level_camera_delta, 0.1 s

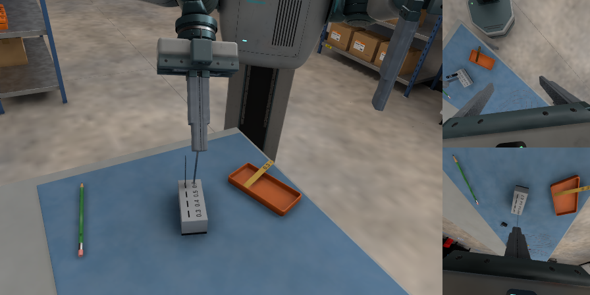R -11 317 441, 9 77 -64, 98 6 21, 0. L 302 198 398, 0 100 0, 99 0 -14, 128. Camera 468, 4 59 81, 100 -8 0

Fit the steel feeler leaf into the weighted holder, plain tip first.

R476513494503504493500 L500500500500500500500
